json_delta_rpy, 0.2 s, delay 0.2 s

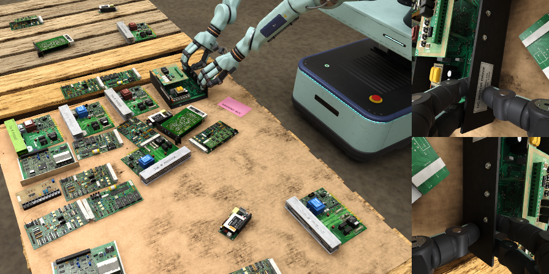R 642 -497 47, 66 2 -75, 75 -5 66, 6, tips 0 -12 175, 15 21 177, -15 13 177. L 646 -344 46, 65 -26 -71, -76 -19 -62, 2, tips 0 13 175, 15 -12 178, -15 -12 178. Camera 1312 859 980, -36 -65 -67, -88 48 1

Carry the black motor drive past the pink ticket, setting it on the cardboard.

{"right": {"position": {"x": -3.2, "y": 13.2, "z": 35.0}, "grip": 0.00, "thumb": {"thumb_x": 0.0, "thumb_y": -1.2, "thumb_z": 0.8}, "index": {"index_x": 0.0, "index_y": -1.2, "index_z": -0.2}, "middle": {"middle_x": 0.0, "middle_y": -1.4, "middle_z": -1.6}}, "left": {"position": {"x": -3.3, "y": 13.2, "z": 34.5}, "grip": 0.00, "thumb": {"thumb_x": 0.0, "thumb_y": 0.4, "thumb_z": 1.8}, "index": {"index_x": 0.0, "index_y": 1.6, "index_z": -0.7}}}
